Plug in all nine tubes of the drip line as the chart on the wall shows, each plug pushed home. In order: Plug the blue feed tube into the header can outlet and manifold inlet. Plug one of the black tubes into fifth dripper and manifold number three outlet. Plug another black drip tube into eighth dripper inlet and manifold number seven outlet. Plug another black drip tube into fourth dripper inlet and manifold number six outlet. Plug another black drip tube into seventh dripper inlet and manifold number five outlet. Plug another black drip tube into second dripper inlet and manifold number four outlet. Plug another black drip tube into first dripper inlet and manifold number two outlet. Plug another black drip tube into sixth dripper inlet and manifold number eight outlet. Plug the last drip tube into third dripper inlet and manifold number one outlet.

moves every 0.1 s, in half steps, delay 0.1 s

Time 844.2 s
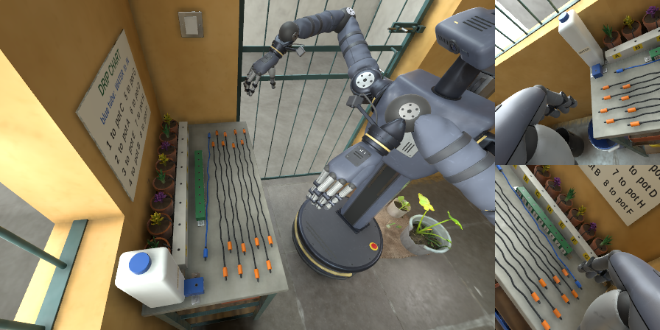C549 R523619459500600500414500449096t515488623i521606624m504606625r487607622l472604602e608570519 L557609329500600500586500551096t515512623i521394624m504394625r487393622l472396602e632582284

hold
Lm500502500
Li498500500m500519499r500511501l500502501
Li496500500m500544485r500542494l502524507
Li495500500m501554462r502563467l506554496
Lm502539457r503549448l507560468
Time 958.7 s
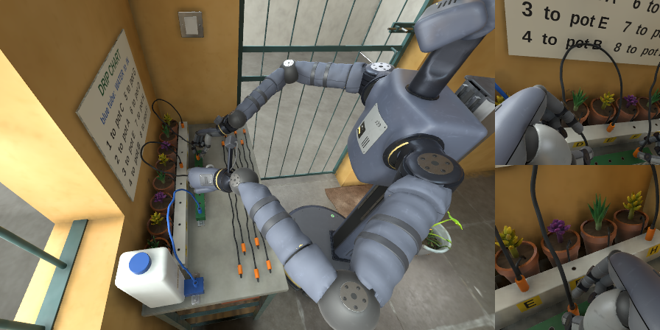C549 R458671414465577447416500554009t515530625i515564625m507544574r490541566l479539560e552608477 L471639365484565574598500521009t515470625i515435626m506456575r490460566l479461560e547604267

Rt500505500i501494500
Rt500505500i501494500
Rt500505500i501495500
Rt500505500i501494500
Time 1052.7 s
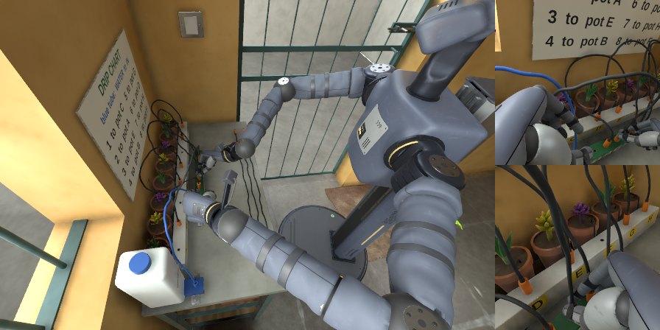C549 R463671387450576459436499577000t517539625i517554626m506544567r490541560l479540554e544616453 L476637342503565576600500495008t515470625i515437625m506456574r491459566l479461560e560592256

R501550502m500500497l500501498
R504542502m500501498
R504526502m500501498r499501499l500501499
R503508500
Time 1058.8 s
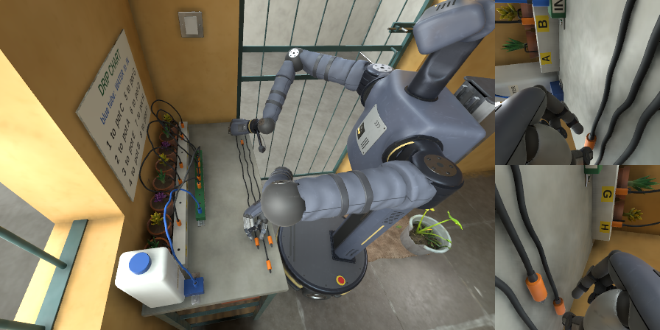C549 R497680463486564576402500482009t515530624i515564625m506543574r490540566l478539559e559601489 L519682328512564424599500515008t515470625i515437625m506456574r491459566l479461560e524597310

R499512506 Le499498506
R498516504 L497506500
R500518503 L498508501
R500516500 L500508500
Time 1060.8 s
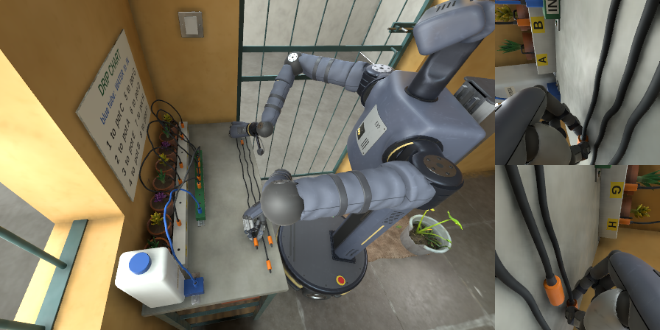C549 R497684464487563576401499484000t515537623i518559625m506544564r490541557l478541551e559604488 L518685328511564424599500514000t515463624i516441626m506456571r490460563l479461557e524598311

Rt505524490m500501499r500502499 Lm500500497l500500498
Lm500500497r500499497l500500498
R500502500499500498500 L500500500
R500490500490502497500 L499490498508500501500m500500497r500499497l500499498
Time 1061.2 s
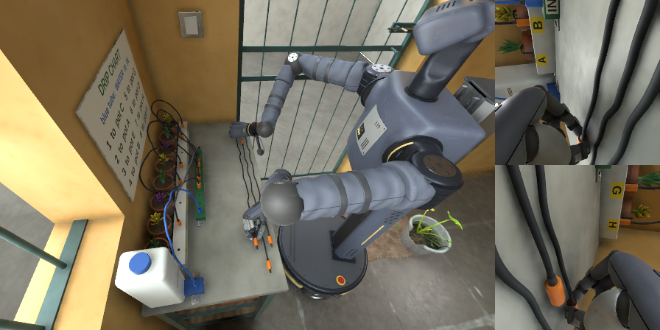C549 R497685464487564576401500484000t515537623i516559624m507545563r490543556l478541551e559604488 L518685328511564424599500514000t515463624i516441625m506455568r490459559l479461554e524598311

R500478500480502497500e516474523 L498478497520498503500t504475489i505526488r500499497
R500466497472504495500t504521491i503477490 L501466494528496505500t502483494i503519493m500500497l500499498
R501460494465504495500t503513495i502485494r499501499l500501500 L504462492532496507500t502488496i502514495m500500497r500499498
R503462493462504495500t503508497i499489496 L504464488533494506500r500499499l500499499
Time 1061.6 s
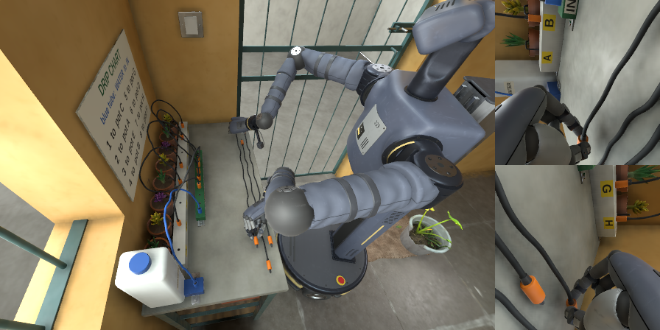C549 R497680463491576565401500486000t515537623i520559625m506545563r490543556l478542551e562600492 L518680328510575435599500516000t515464624i516441626m506455565r490458556l478459551e526594303

R501466492463506497500 L504468485533494506500
R502472489463506497500t503510497i500490496 L504472485533494506500l500499500
R502474486463506497500i501491497e527482525 L505476482535494507500
R504476488463506497500 L505476482534492510500e559504410
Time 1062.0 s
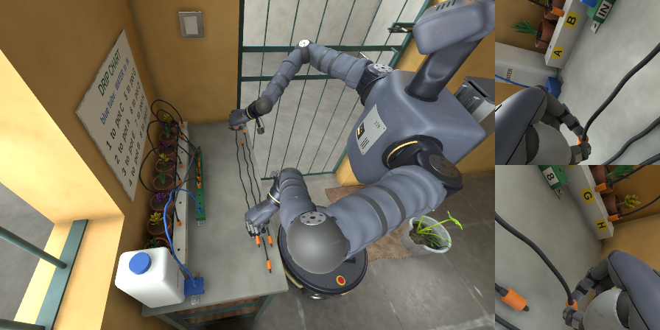C549 R498674460495591541401500490002t517535623i516559624m507545563r490543555l478542551e570596500 L519674326509590457598500520001t515464624i516441626m506455563r490457556l478458551e533587286

R502476489463506497500 L506476484531492512500e564524413
R499476488465506495500t501511497i502489497 L500474486529490516500e563526423
R494474487466506497500 L495474486528486519500
R488472486466506497500 L489474488528484519500
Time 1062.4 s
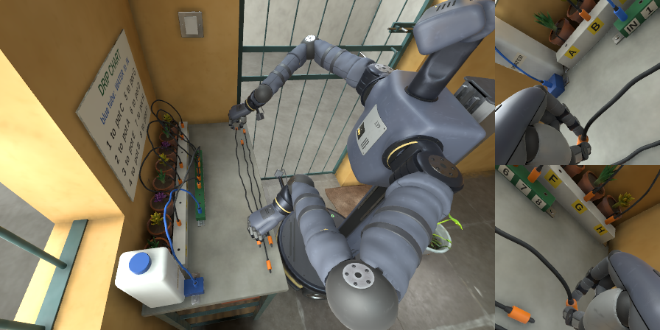C549 R498669456499599516400500494001t517536624i516559625m507545563r490543555l478542551e575593504 L519668323501598480596505528001t515464624i516441626m506455563r490457556l478458551e547590267

R486472480466504497500 L485472489529484516500
R488470472465502495500t500512496i501488496 L481470487529484516500
R489468464465502495500 L478468486529484516500
R489462454464500494500 L475464486530484515500
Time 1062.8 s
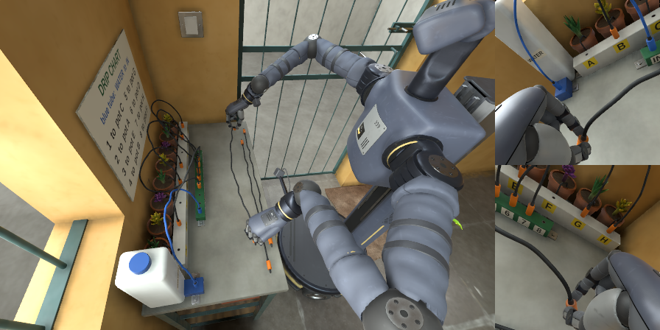C549 R495662450503599489400502497001t516536624i516559625m507545563r490543555l478542551e578592506 L515662321489599501590510541001t515464624i516441626m506455563r490457556l478458551e558591257

R494462446464498494500 L474462484530484515500
R499460430465498493500 L475460486531484512500
R503460417467498491500e481498487 L478458489529486509500
R505460411467498491500e475496481 L475458493527486508500
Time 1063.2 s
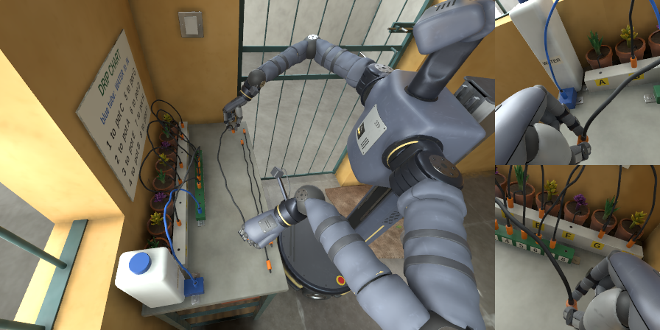C549 R494653435508593464400506495001t516536624i516559625m507545563r490543555l478542551e577593505 L509653319478595521584508554001t515464624i516441626m506455563r490457556l478458551e570592250

R505464411467498491500 L474462498529484506500
R503468414465498493500 L472468505531482505500
R501474418466498490500 L465472510531482505500
R494480419471498491500t500513496i502486495 L454478511525478504500
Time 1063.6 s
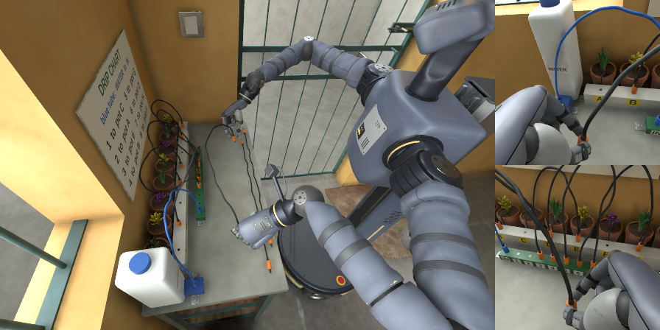C549 R495645415514580442401511491001t516536624i516559625m507545563r490543555l478542551e572593501 L502645320470587538576498565001t515464624i516441626m506455563r490457556l478458551e575592248

R487484412479498495500t500511496i502487495e454506459 L441482507517476503500
R477490409489498498500e447500449 L429488496506472501500e439478531
R470494409496500498500e443496437 L418496484498466501500e430472540
R464500418500500493500e443494430 L412510479496464505500t502485495i503516494
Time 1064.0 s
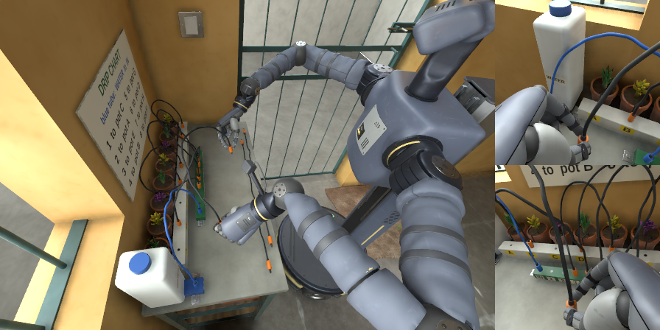C549 R492642395518571432402514488001t516535624i516559625m507545563r490543555l478542551e562596493 L488641320460583540562492578001t515464624i516441626m506455563r490457556l478458551e567589252

R462506429501500492500 L415528477496466508500
R464510445501502492500 L419550476495476511500t502482494i503519493
R467516460501502494500 L428566478496486512500t503480492i504522491
R471516476 L440570484496494512500t503477490i505524489
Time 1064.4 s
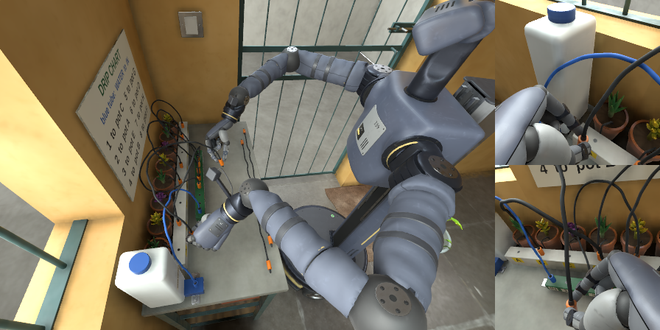C549 R484643381523570433403520488001t516535624i516559625m507545563r490543555l478542551e551596478 L469649315448581528544498590001t515464624i516441626m506455563r490457556l478458551e553589262

R475514486 L451566493497498510500t503474489i503527487e468524527
R483510493 L466548497t505472487i503530484
R489506495 L480528499i506529485
L493514500t505475489i504526488
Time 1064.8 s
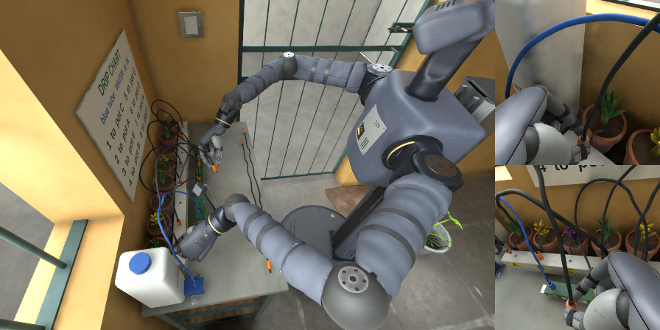C549 R479646378523570433403520489001t515535624i516559625m507545563r490543555l478542551e548599472 L459661313443578525542501591000t514464624i516442625m506455563r490457556l478458551e546594268

R500500500 L497502500t504482494i503518493m500499499
Lt504487496i502513495
hold
hold
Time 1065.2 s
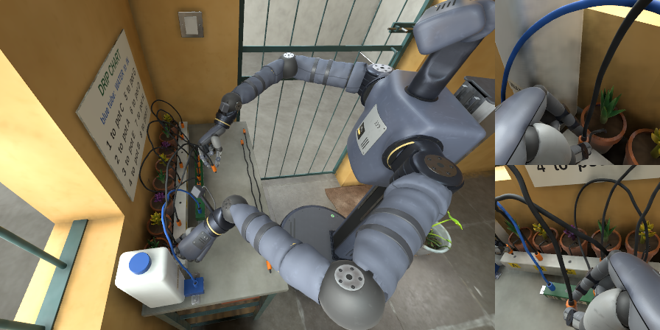C549 R479646378522570433403520489001t515535624i516559625m507545563r490543555l478542551e547599471 L458662313443578526542501591001t516465624i516441625m506455562r490457556l478458551e545595269

Lt501486495m500500501
L503502500
L505508504497500502500
L507512507496500505500e496516505
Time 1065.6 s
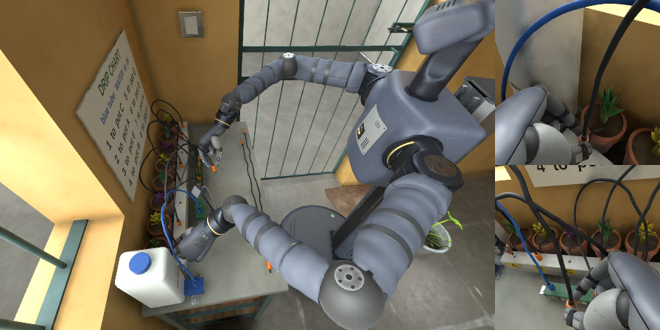C549 R479646378522570433403520489001t515535624i516559625m507545563r490543555l478542551e547599471 L458663313443578525542502591001t516464624i516441625m506455563r490457556l478458551e545595269

L503510505e503522498
L499506498
L498506494
L500506493
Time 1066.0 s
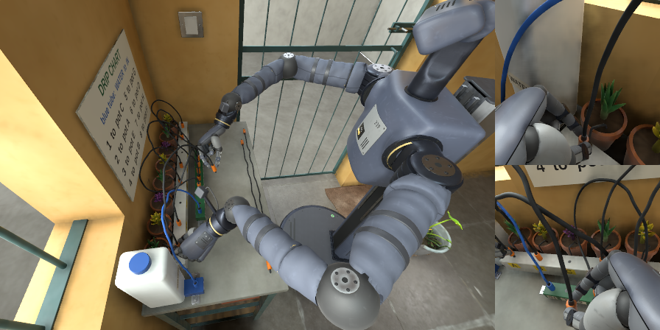C549 R479646378522570433403520489001t515535624i516559625m507545563r490543555l478542551e547599471 L459665313441577524542504590001t516464624i516441625m506455563r490457556l478458551e545599269

L500508497
L500508500
hold
Lt501484494i503517494
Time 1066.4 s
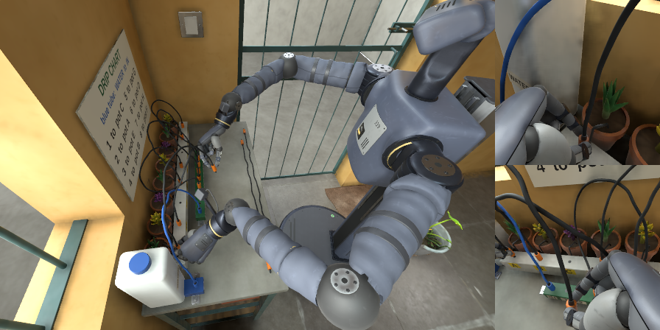C549 R479646378522570433403520489001t515535624i516559625m507545563r490543555l478542551e547599471 L459666313441577524542504591001t516464624i516441625m506455563r490457556l478458551e545599269

Lt501481493i503520492
Lt501478491i504522490
L500504500t503472487i506528486
L500508500t504466483i507533482
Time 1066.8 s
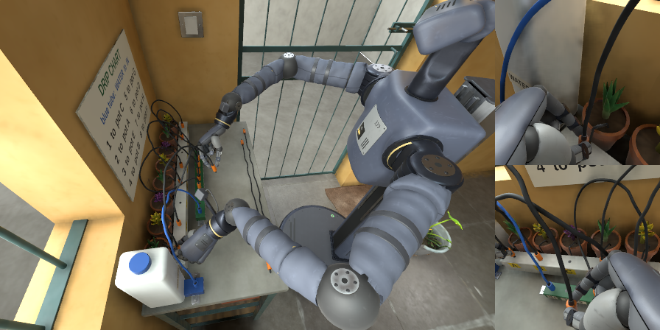C549 R479646378522570433403520489001t515535624i516559625m507545563r490543555l478542551e547599471 L459666313441577524542504591001t516464624i516441625m506455563r490457556l478458551e545599269

L500512500i505534481
L503518500
L503520500
L500518500
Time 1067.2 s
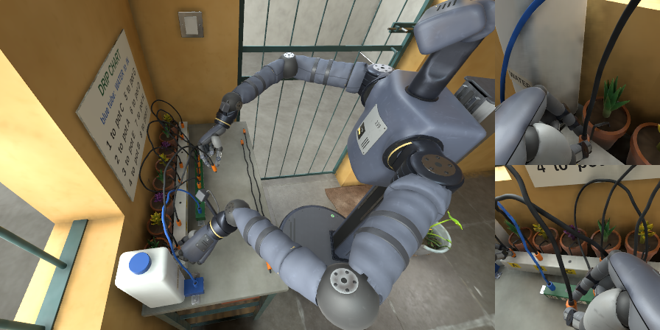C549 R479646378522570433403520489001t515535624i516559625m507545563r490543555l478542551e547599471 L459667313441577524542504591000t517463624i516442625m506455563r490457556l478458551e545600269

L500516500
hold
hold
L500508500t501482494i503518493
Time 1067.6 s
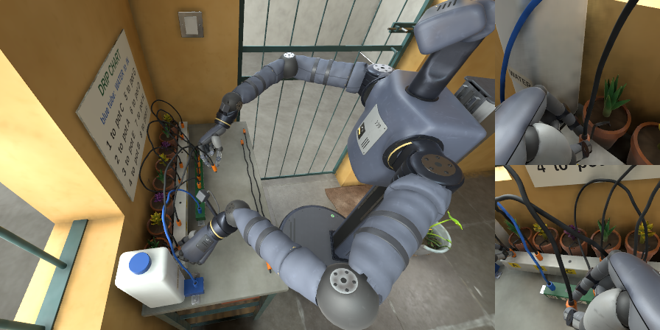C549 R479646378522570433403520489001t515535624i516559625m507545563r490543555l478542551e547599471 L459667313440577524542504591000t517463624i517442625m506455563r490457556l478458551e545600269

L500504500t499500500i500501500
L498502501t500501500i499499500
L500500500t500502500i499497500
L500498500t500502499i499498499
